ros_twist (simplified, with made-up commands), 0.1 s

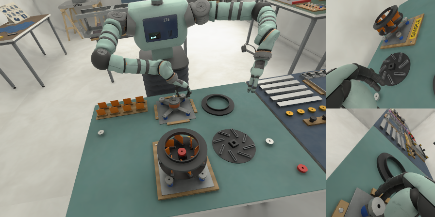R 351 61 41, 0 -1 -100, 31 95 -1, 36, tips 13 15 105, 20 64 106, 5 64 105. L 531 332 172, 0 0 -100, -86 51 0, 48, tips 12 -9 104, 20 -69 105, 5 -69 106. Base. Camera 1098 -89 644, -74 3 -67, 13 99 -10

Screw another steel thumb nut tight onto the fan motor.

right_twist: {linear: {x: 0.004, y: -0.003, z: 0.005}, angular: {x: 0.02, y: 0.00, z: 1.10}}
right_gripper: {position: 0.036}
right_thumb: {thumb_x: 0.000, thumb_y: 0.000, thumb_z: 0.000}
right_index: {index_x: 0.000, index_y: 0.000, index_z: 0.000}
right_middle: {middle_x: 0.000, middle_y: 0.000, middle_z: 0.000}
left_twist: {linear: {x: 0.001, y: 0.003, z: -0.002}, angular: {x: 0.00, y: 0.00, z: 0.00}}
left_gripper: {position: 0.048}
left_thumb: {thumb_x: 0.000, thumb_y: 0.000, thumb_z: 0.000}
left_index: {index_x: 0.000, index_y: 0.000, index_z: 0.000}
left_middle: {middle_x: 0.000, middle_y: 0.000, middle_z: 0.000}
cmd_vel: {linear: {x: 0.000, y: 0.000}, angular: {z: 0.00}}
